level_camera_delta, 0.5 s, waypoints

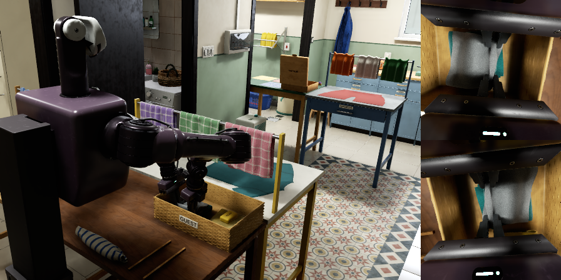R -50 784 1320, -8 98 21, 61 -11 78, 9. L -115 784 1370, 22 98 -2, -61 12 -78, 9. Base. Camera 839, 1 34 94, 100 -3 0

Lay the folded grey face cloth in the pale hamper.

R499500496498500501515 L497501497498499502515 B500500500
